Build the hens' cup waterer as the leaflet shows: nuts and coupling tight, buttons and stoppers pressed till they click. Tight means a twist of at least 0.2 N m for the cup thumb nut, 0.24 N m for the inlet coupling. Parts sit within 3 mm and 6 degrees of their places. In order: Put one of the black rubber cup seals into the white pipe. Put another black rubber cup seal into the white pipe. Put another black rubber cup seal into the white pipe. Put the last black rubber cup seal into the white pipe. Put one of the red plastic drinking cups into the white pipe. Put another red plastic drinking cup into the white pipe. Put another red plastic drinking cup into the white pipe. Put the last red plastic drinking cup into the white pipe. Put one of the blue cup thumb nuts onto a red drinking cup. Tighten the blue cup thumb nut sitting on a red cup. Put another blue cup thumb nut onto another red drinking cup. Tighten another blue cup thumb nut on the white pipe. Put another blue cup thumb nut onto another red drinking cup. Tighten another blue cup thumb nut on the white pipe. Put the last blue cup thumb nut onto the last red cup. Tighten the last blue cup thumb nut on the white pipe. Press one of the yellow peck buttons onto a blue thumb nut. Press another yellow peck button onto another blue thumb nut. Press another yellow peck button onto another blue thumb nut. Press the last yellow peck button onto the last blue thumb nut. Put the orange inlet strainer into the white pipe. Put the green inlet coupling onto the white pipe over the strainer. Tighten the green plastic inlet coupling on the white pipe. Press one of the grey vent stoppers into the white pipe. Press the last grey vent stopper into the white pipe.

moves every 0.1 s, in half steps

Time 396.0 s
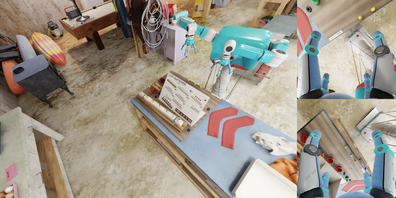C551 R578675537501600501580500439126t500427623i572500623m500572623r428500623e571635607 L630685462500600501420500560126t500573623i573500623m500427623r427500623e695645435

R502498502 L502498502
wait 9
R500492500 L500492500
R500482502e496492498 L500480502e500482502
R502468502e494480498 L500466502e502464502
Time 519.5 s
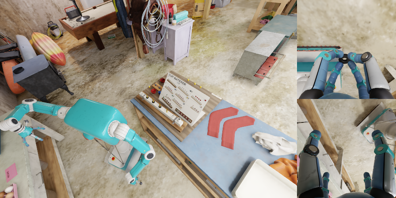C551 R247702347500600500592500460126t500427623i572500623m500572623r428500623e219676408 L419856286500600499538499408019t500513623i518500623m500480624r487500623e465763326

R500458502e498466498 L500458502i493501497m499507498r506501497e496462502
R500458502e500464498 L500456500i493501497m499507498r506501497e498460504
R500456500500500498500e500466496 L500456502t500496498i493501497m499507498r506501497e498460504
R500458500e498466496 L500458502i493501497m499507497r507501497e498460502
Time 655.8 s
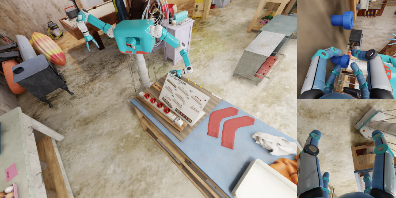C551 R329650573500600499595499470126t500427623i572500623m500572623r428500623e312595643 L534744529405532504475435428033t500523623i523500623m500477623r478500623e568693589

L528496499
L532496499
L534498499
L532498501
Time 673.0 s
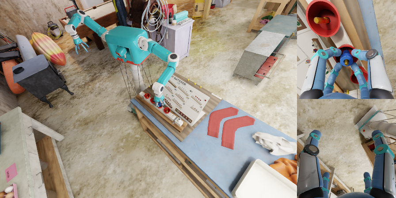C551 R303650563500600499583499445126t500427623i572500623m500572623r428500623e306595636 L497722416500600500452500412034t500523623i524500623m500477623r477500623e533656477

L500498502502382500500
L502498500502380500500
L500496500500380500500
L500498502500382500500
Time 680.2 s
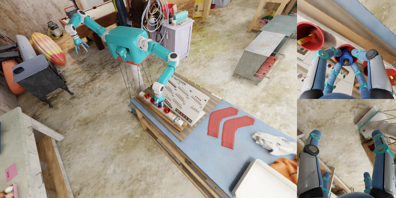C551 R303650563500600499583499445126t500427623i572500623m500572623r428500623e306595636 L497722416500600500419500441034t500524623i523500623m500477623r477500623e533654477

L500496500502380500500e498514502
L500498500500382500500
L500500502502382500500
L500498502502382500500
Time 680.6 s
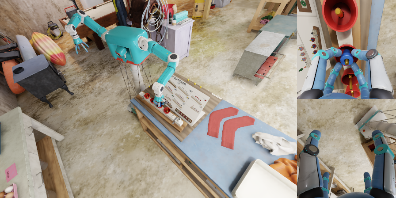C551 R303650563500600499583499445126t500427623i572500623m500572623r428500623e306595636 L497722416500600501496501400034t500524623i523500623m500477623r477500623e533657478

L500496500500382500500
L500498502500382500500
L502498502500382500500
L502498500502380502500
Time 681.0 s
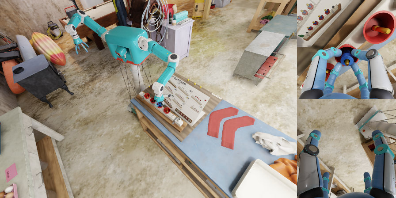C551 R303650563500600499583499445126t500427623i572500623m500572623r428500623e306595636 L498722416500600500575500434034t500524623i523500623m500477623r477500623e533657478

L500498500502380502500
L500498502502382500500
L500496502500384500500e498514500
L500496500500382500500
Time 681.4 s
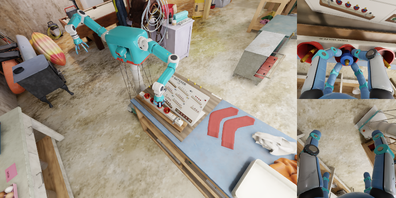C551 R303650563500600499583499445126t500427623i572500623m500572623r428500623e306595636 L497722416500600500598500518034t500524623i523500623m500477623r477500623e533659478

L500498500502408500500
L500498500500456500500
hold
hold
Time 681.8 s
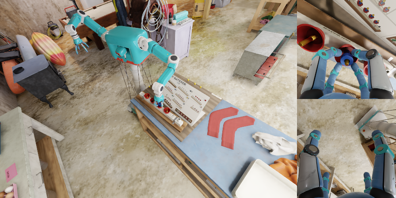C551 R303650563500600499583499445126t500427623i572500623m500572623r428500623e306595636 L497722416500600500588500547034t500524623i523500623m500477623r477500623e533660478

hold
hold
hold
L502500500
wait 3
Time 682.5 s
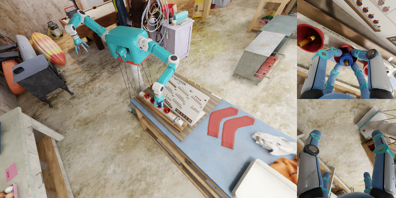C551 R303650563500600499583500445126t500427623i572500623m500572623r428500623e306595636 L498722416500600500588500547034t500524623i523500623m500477623r477500623e533660478

L500496502500502500500t500495500i495500500m500505500r505500500
L500496502500508500500
L500498500500524500500i495500500
L500498500500542500500t500495500i495500500m500505500r505500500
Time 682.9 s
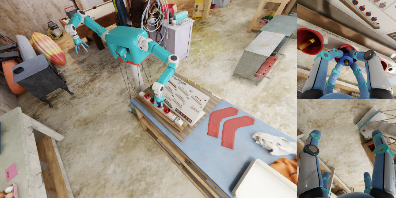C551 R303650563500600499583499445126t500427623i572500623m500572623r428500623e306595636 L497722416500600500592500539025t500519623i519500623m500481623r481500623e533660478

L500498500500570500500t500495500i495500500m500505500r505500500
L500498502500596500500t500497499i495500498m500504498r504500498
L500498502500606500500t500492495i486500492m500513493r513500493
L500500500498608500500t500486492i479500487m500521488r521500488
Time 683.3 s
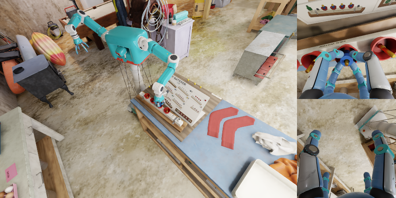C551 R303650563500600499583500445126t500427623i572500623m500572623r428500623e306595636 L497723416500600500594500465021t500517623i517500623m500483623r482500623e533659478

L500498500498610500500t500490494i484500491m500515492r516500491
L500496502498610500500r515500493
L500496500500608500500i485500493
L500496500498608500500
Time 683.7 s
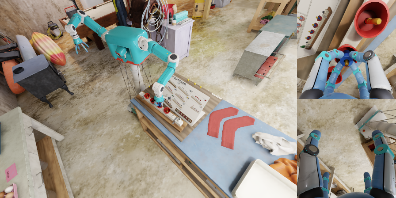C551 R303650563500600499583500445126t500427623i572500623m500572623r428500623e306595636 L497723416500600501538501408021t500517622i517500623m500483622r483500623e533657477

L500496502498608500500
L500496502498610500500
L500496500498610500500
L500496502498610498500
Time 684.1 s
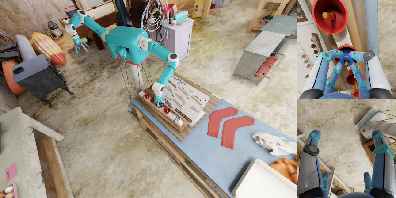C551 R303650563500600499583500445126t500427623i572500623m500572623r428500623e306595636 L497723416500600500457500410021t500517622i517500623m500483622r483500623e533655477

L500496502498608498500
L500496502500608500500e498504498
L500496502500608500500i485500492
L500496502498610500500
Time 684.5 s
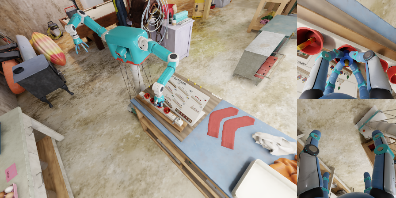C551 R303650563500600499583500445126t500427623i572500623m500572623r428500623e306595636 L497723416500600500405500470021t500517622i517500623m500483622r483500623e533655477

L500496502498610500500
L500496502500608500500
L500496502500608500500
L500496502498610500500m500514493
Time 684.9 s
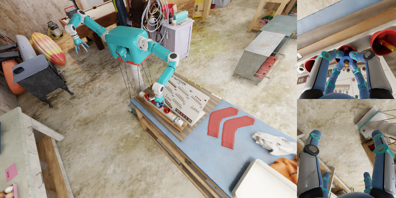C551 R303650563500600499583500445126t500427623i572500623m500572623r428500623e306595636 L497723416500600500413500550021t500517622i517500623m500483622r483500623e533654477

L500496502498610500500
L500496502500608500500
L500496502500608500500i484500492m500515493r516500492
L500496502498610500500t500491496i485501492m500514493r515501492
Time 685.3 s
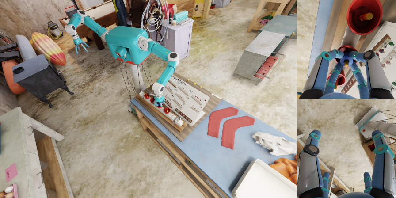C551 R303650563500600499583500445126t500427623i572500623m500572623r428500623e306595636 L497723416500600500478500597021t500517622i517500623m500483622r483500623e533653477

L500496502498610500500
L500496502500602500500
L500496502500564500500t500490495i484501491m500515492
Li485501492m500514493
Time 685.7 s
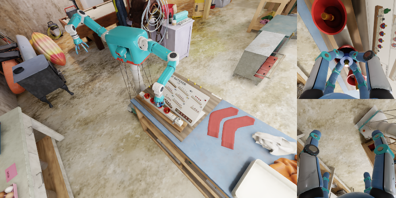C551 R303650563500600499583500445126t500427623i572500623m500572623r428500623e306595636 L497723416500600500536500593021t500517622i517500623m500483622r483500622e533652477

Li485501492
Lt500491496
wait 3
L500494502
hold
hold
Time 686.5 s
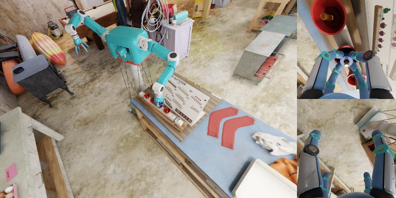C551 R303650563500600499583500445126t500427623i572500623m500572623r428500623e306595636 L497723416500600500536500593021t500517622i517500623m500483622r483500622e533652477

L500494502500498500500t500495498i492500497m500507497r508500497
L500494502500492500500t500499500i499500500m500501500r501500500
L500494502500476500500t500502500i501500500m500499500r499500500
L500496502500458500500t500503500i503500500m500497500r497500500
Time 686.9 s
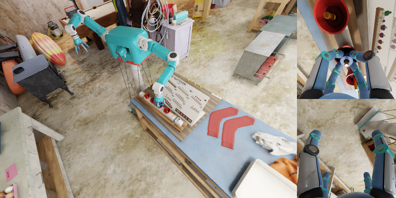C551 R303650563500600499583500445126t500427623i572500623m500572623r428500623e306595636 L497723416500600500531500595023t500518623i518500623m500482623r482500623e533652477

L502496502500426500500t500504499i504500499m500497499r497500499
L502498502500398500500t500503500e500508500
L500498502502386500500i502500500m500498500
L500498502502384500500i502500500r498500500
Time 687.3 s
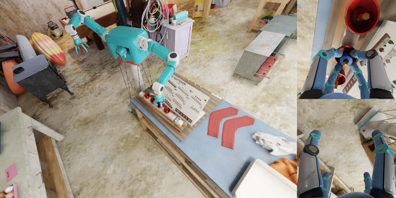C551 R303650563500600499583499445126t500427623i572500623m500572623r428500623e306595636 L497722416500600500460500592030t500522623i521500622m500479622r479500622e533653477

L500498500500384500500
L500498500500384500500t500501500i502500500m500499500
L502498500500382502500m500498500
L502496500500382502500r499500501
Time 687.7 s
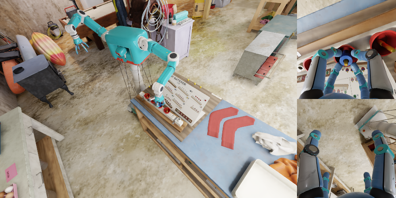C551 R303650563500600499583499445126t500427623i572500623m500572623r428500623e306595636 L497722416500600500407500538031t500522623i523500623m500478623r478500622e533654477

L500498502502384500500e500508502
L500498502502384500500
L502498502500384500500
L500496500500384500500
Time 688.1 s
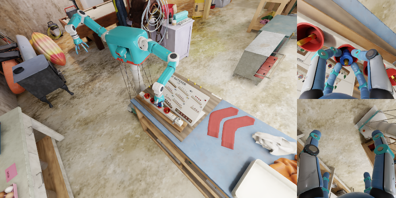C551 R303650563500600499583499445126t500427623i572500623m500572623r428500623e306595636 L497722416500600500418500443033t500523623i523500623m500477623r476500623e533655477

L500498500502384500500
L500498500502382500500
L500498502500382500500e502512506
L500498502500384500500
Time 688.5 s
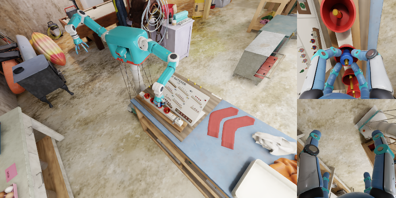C551 R303650563500600499583499445126t500427623i572500623m500572623r428500623e306595636 L497722416500600500492500400033t500523623i523500623m500477623r476500623e533656478

L500498502500384502500
L500498500500384500500
L500498500502384500500
L500496500502382502500
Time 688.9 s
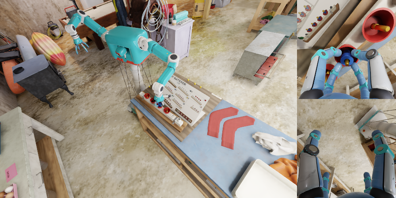C551 R303650563500600499583499445126t500427623i572500623m500572623r428500623e306595636 L497722416500600500572500431033t500523623i523500623m500477623r476500623e533658478

L502498502502384502500
L502498502502384500500
L500498500502382500500
L500498500500392500500e498514502
